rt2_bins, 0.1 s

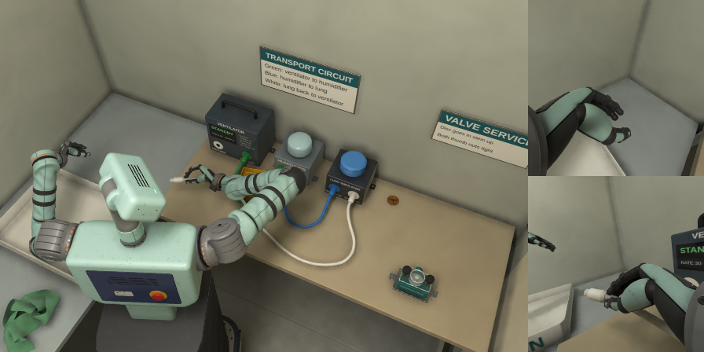R 455 -28 114, -14 89 -43, 92 28 29, 6, tips 12 31 105, 20 47 104, 6 51 106. L 462 318 250, 44 -61 -66, -70 -69 17, 23, tips 13 -21 104, 20 -57 106, 5 -57 105. Base. Camera -617 -410 1569, 60 6 -80, 6 -100 -3

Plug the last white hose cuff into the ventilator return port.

0 128 128 133 140 128 119 255 128 128 128 128 128 128 128 128 128 128 128 128 128 128 128 182 128 128 128 128 128 128 128 128 128 128 128 128
